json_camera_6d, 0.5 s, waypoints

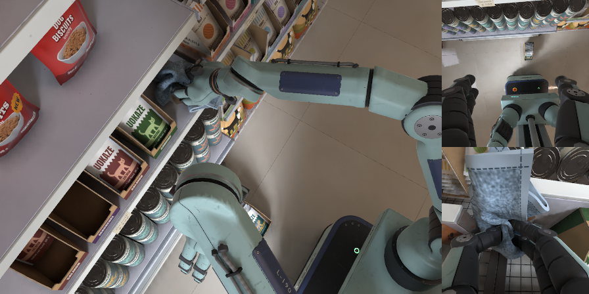R -107 -163 1066, -58 -8 81, -48 83 -27, 0, tips 0 -25 174, 15 -5 175, -15 -5 175. L -5 163 785, 5 33 94, 54 -80 25, 152, tips 0 92 177, 15 -91 178, -15 -91 178. Camera 1660, -5 -33 -94
{"right": {"position": [-0.107, -0.163, 1.066], "rotation": [0.655, 0.547, 0.522, -0.482, 0.834, -0.269], "gripper": 0.000, "thumb": [0.000, -0.025, 0.174], "index": [0.015, -0.005, 0.175], "middle": [-0.015, -0.005, 0.175]}, "left": {"position": [-0.005, 0.163, 0.785], "rotation": [-0.841, -0.497, 0.217, 0.540, -0.803, 0.253], "gripper": 0.152, "thumb": [0.000, 0.092, 0.177], "index": [0.015, -0.091, 0.178], "middle": [-0.015, -0.091, 0.178]}}

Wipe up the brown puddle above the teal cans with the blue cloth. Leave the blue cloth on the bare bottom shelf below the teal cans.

{"right": {"position": [-0.153, -0.188, 1.079], "rotation": [0.653, 0.547, 0.524, -0.482, 0.834, -0.269], "gripper": 0.000, "thumb": [0.000, -0.012, 0.169], "index": [0.015, -0.013, 0.170], "middle": [-0.015, -0.013, 0.170]}, "left": {"position": [-0.005, 0.163, 0.785], "rotation": [-0.841, -0.496, 0.217, 0.540, -0.803, 0.253], "gripper": 0.152, "thumb": [0.000, 0.092, 0.177], "index": [0.015, -0.091, 0.178], "middle": [-0.015, -0.091, 0.178]}}
